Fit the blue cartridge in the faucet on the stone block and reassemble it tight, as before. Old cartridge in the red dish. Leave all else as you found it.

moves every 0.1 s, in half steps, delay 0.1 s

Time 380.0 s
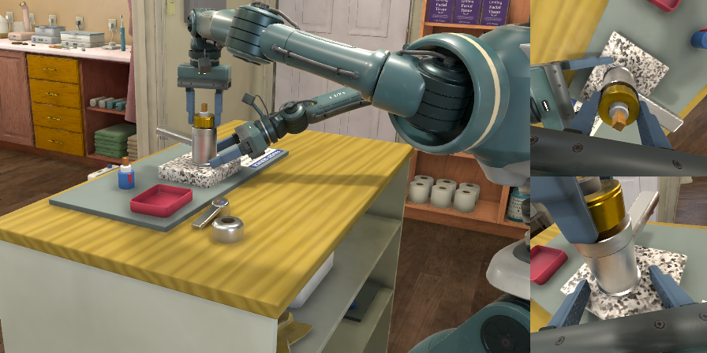C519 R470598562412543482480500598081e589550571 L468579562499600500400499490048e496523493

L497502500500376497500
L499502499501376499500e503484497
L499502499501378499500
L499502499501380499500
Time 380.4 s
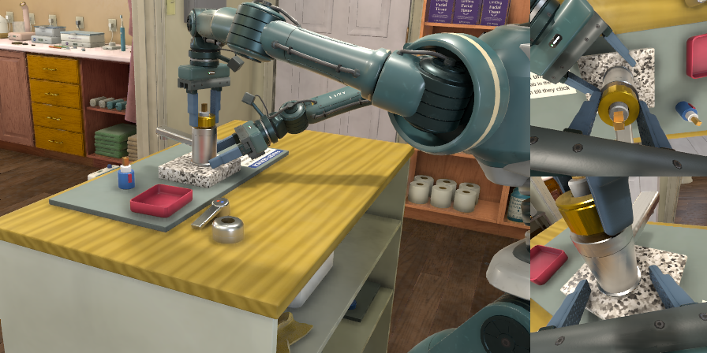C519 R470598562412543482480500598081e589550571 L468579562499600499446499416048e497520494

L497502500501380499500
L499502501501378499500
L499500501501378499500
L499500501503380500500
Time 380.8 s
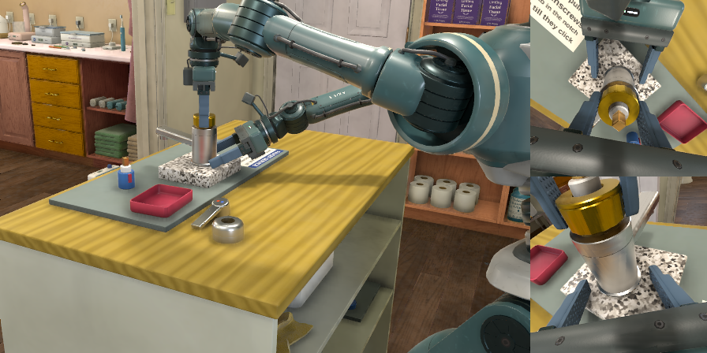C519 R470598562412543482480500598081e589550571 L468579562500600499533499405048e498519494

L499500501503380500500
L499500501503380500500
L497500503501384501500e506484500
L497498503501406501500
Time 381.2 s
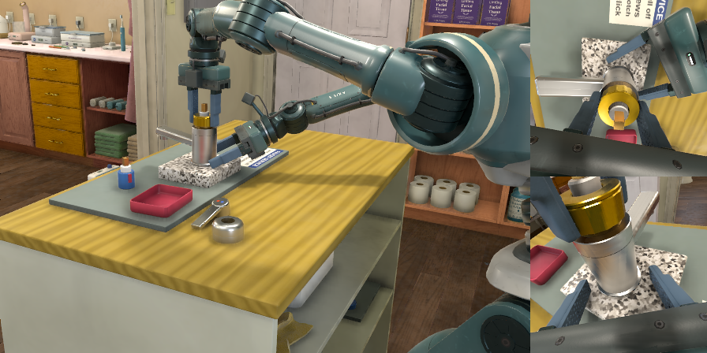C519 R470598562412543482480500598081e589550571 L468578561501600499594499465048e499517494

L497496503501434501500
L497494503501466501500
hold
L497494503501498501500
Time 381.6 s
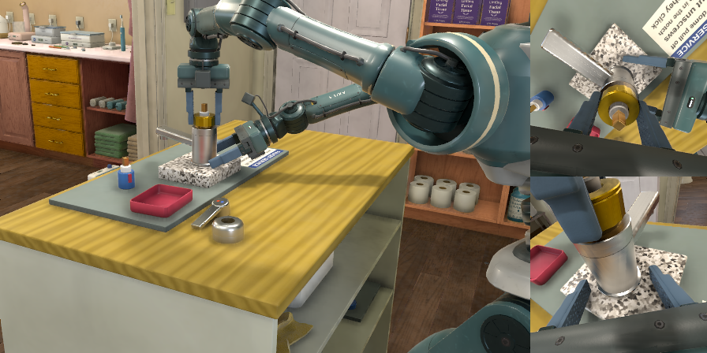C519 R470598562412543482480500598081e589550571 L468578561501600499600499506048e499516494

hold
hold
L499502501500500500500
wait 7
L499502501500504500510
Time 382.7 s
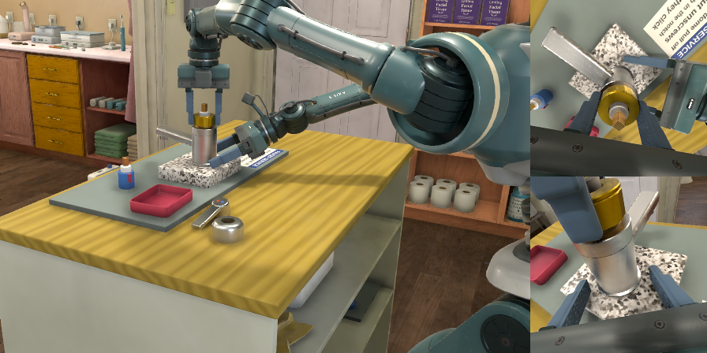C519 R470598562412543482480500598081e589550571 L468578561501600499600499506048e499516494

L497498503501522501508
L497496503501548501500
L496498501500580500500
L497504500500604500500
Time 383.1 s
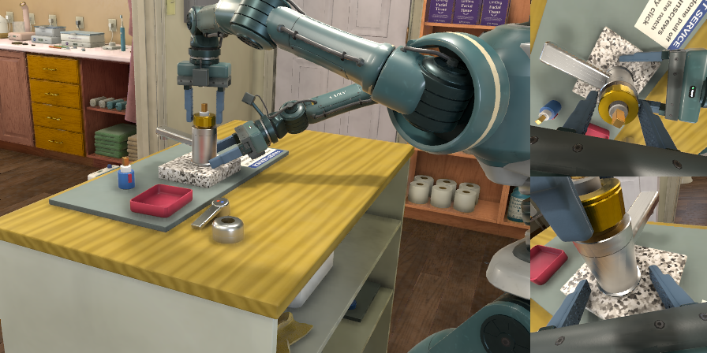C519 R470598562412543482480500598081e589550571 L468577562500600500596500472056e499517494

L497506500500616500500
L497504500500620500500
L496504501500620500500
L496504501500620500500
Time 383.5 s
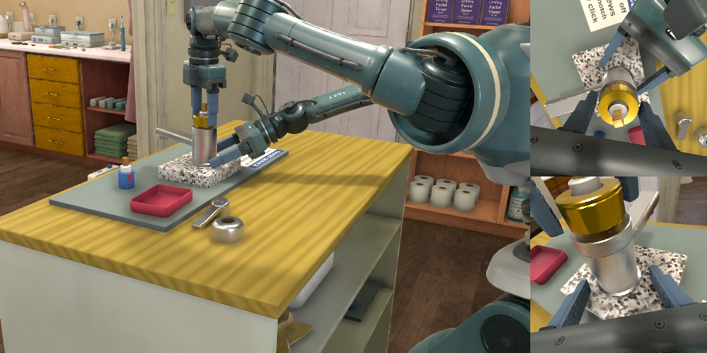C519 R470598562412543482480500598081e589550571 L468577562500600500539500408056e497519493

L499504501500620500500
L499504501500622500500
L499504501500622500500e500502497
L497504500500620500500
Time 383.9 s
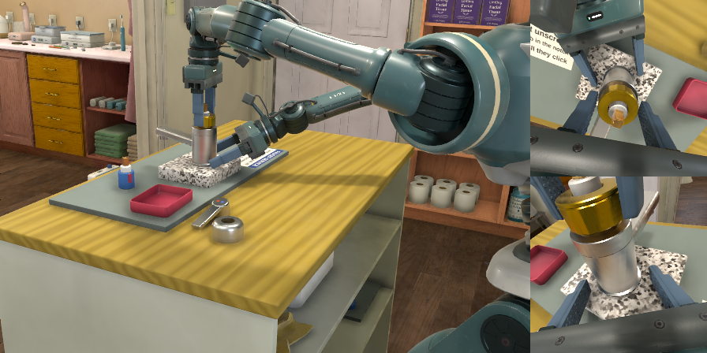C519 R470598562412543482480500598081e589550571 L468578561500600500452500412056e497521493

L497502503500620500500
L497504503500620500500
L499504501500620500500
L497504500500620500500
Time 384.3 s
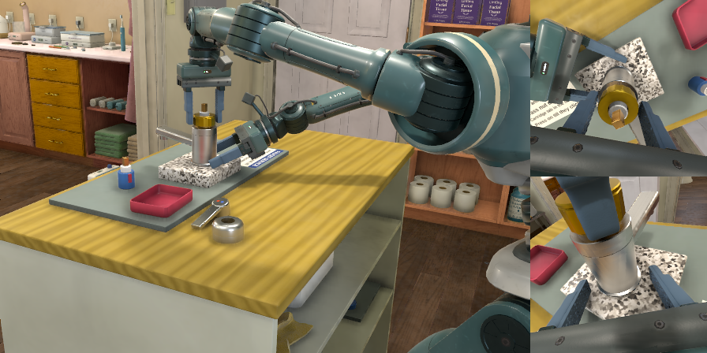C519 R470598562412543482480500598081e589550571 L468578562500600500402500482056e496523493

L497504500500620500500
L497504500500620500500
L497504503501620499500
L497504503501620499500e500500500
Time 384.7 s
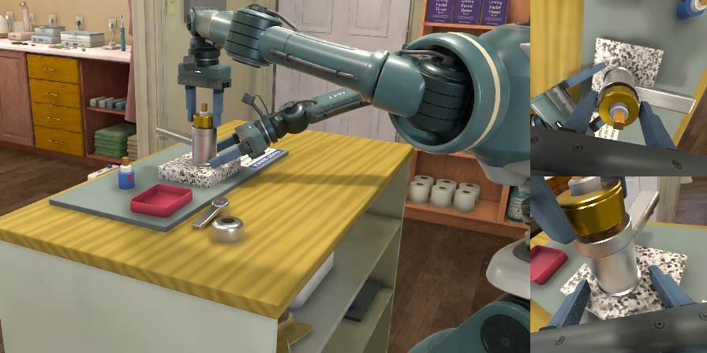C519 R470598562412543482480500598081e589550571 L468578562500600500424500566056e496525492

L497502500500620500500
L499502501500622500500
L499504501500620500500
L496504501500620500500
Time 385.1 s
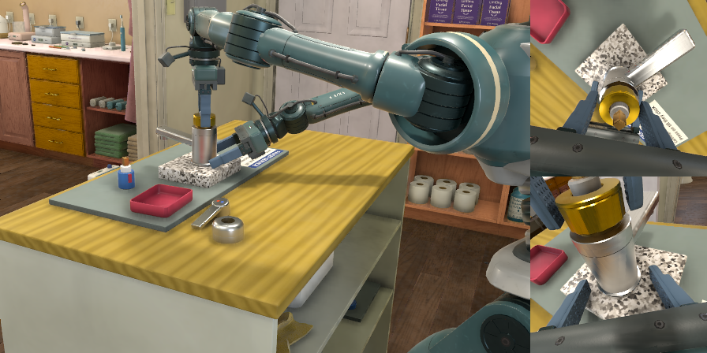C519 R470598562412543482480500598081e589550571 L468578562500600500504500600056e495525492

L497504500500620500500
L499504501500616500500
L499504501500594500500
L497504503500562500486
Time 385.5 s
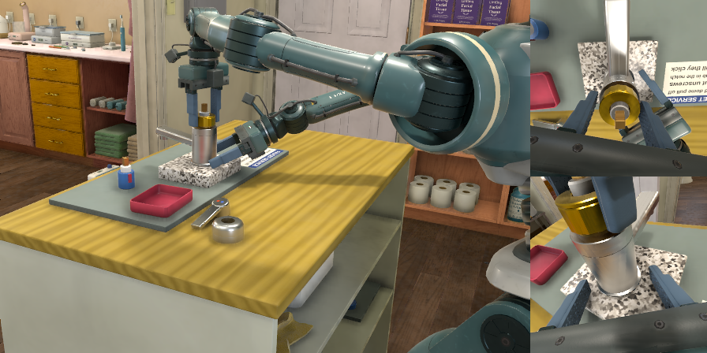C519 R470598562412543482480500598081e589550571 L468578562500600500576500566056e495527492

L496502501500512500500
L499502501500464500500
L496502501500420500500
L496502501499392499500e504488502
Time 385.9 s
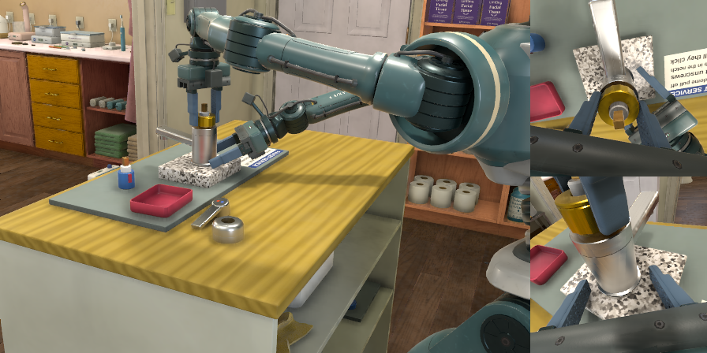C519 R470598562412543482480500598081e589550571 L469578562500600500562500579048e495527492

L496502501499382499500
L494502500499380499500
L496502498499378499500
L496502498499378499500
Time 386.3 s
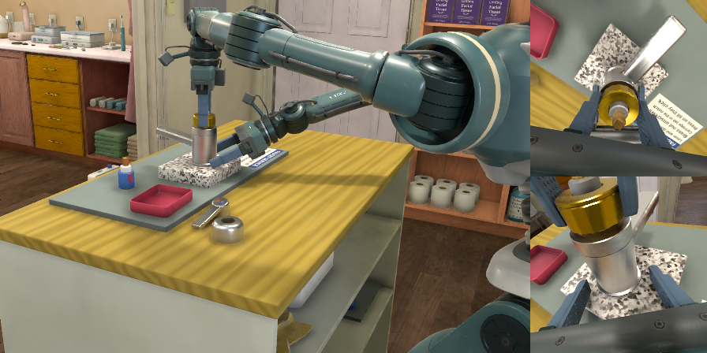C519 R470598562412543482480500598081e589550571 L469578562500600500478500598048e495525492

L496502498499378499500
L496502498499378499500
L496502498500378497500
L496502498500380497500e503488503
